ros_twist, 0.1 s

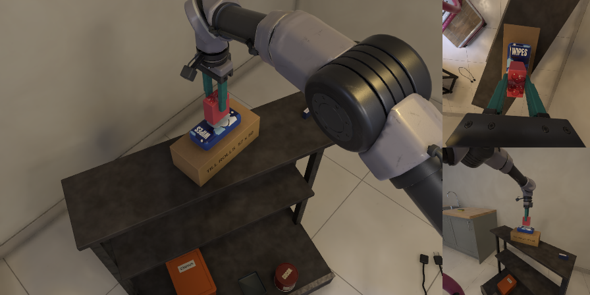R 861 334 200, -1 0 -100, 69 72 0, 32. Camera 227 314 871, 59 1 -80, -2 -100 -3

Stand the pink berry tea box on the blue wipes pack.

twist: {linear: {x: -0.003, y: 0.017, z: -0.013}, angular: {x: 0.00, y: 0.00, z: 0.00}}
gripper: {position: 0.027}
